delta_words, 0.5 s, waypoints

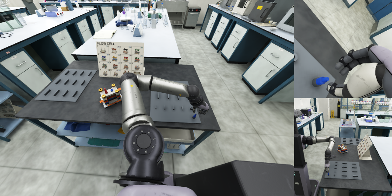R 308 521 344, 0 100 0, 100 0 -7, 24, tips 12 21 104, 20 57 105, 5 57 105, -8 34 55. Base. Head -86 49. Camera 602, 0 75 66, 100 0 0

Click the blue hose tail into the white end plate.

R down 44 away 1 tipaway 0 open 1t500500500i500500500m500500500r500500500 B500500500 E500500
